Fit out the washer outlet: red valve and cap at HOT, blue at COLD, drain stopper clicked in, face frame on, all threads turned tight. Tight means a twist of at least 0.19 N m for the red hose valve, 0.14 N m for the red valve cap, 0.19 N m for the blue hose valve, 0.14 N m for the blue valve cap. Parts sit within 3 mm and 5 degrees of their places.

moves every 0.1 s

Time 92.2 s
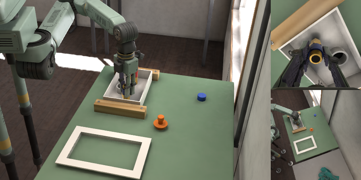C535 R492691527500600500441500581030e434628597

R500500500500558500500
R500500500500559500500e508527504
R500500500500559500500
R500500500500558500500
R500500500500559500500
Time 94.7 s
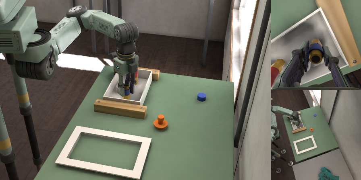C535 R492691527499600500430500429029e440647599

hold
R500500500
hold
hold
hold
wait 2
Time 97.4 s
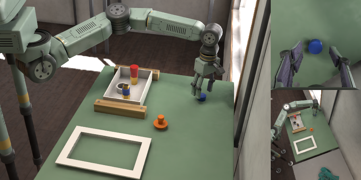C535 R569696535500600499584501554061e484632564

hold
hold
R499505499501501500487
R499511499
R500513499500500500500
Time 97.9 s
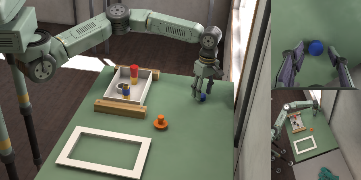C535 R569699534500600500584500554051e484633564

R500512500
R499508500
hold
hold
R500500500500500500460
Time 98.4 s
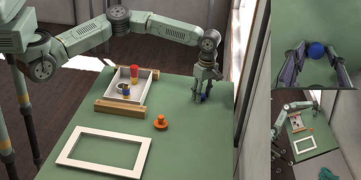C535 R569702534500600500584500554048e484635565

R500500500500500500460
R500500500500500500460
R500500500500500500460
hold
hold
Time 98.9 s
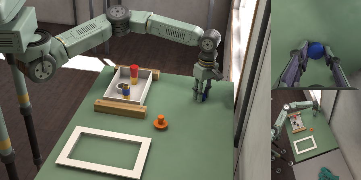C535 R569702534500600500584500554034e484635565

hold
hold
R496492500500489500500
R490482499500476500500
R477469498500462500500
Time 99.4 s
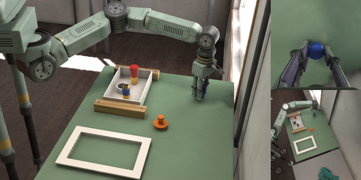C535 R566697534500600500568500573034e482632566

R464459497500451500500e473469518
R453457497500448500500e465467521
R447461495499448501500e462473522
R443471494499447501500e461483524
R443484495499449502500e464495525
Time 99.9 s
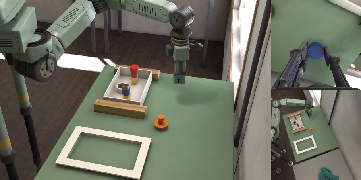C535 R539677532501600501478500597034e463616578

R442493495499448502500e464500525
R441498495499447501500e464505524
R442500495500448501500e467510522
R443500495499448502500e465504518
R445501494499446501500e469512518
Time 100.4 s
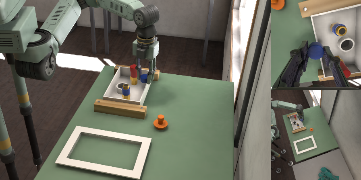C535 R507676529501600500406501535034e443618590

R450501495500446501500e471511515
R460504497499452501500e473499506
R474505498499464501500e478490501
R487504498499479501500
R495502499499491501500
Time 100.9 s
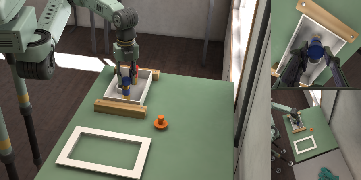C535 R492678527500600500404500470034e430617594

hold
hold
R500500500501499500500
R501503500501495500500
R501506500500491500500
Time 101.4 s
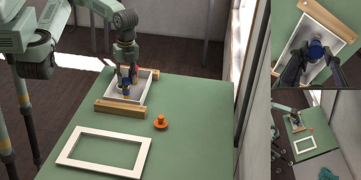C535 R492679527499600500407500463034e430616593

R500507500500491499500
R500506500500494499500
R500505499500497500500
R500505499
R500505500
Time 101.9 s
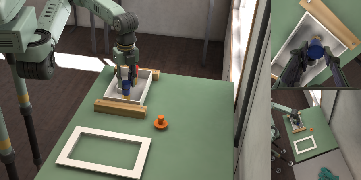C535 R492682527500600501410500456034e430616593

R500504500500502500500
R500502500499513500500
R500502500500527500500
R500502500500542500500e509525508
R500502500499554500500
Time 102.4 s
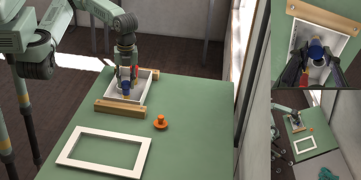C535 R492683527500600500400500503034e432622595

R500502500499558500500
R500502500500560500500
R500502500500559500500
R501502500500560500500
R501502500500560500500e504512502
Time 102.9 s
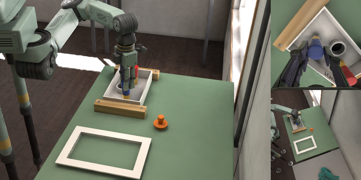C535 R492683528500600500458500591034e437636598

R501502500500559500500e499499500
R500501500500560500500e499500500
R500501500500560500500e500501500
R500501500500560500500e501503500
R500501500500559500500e500501500
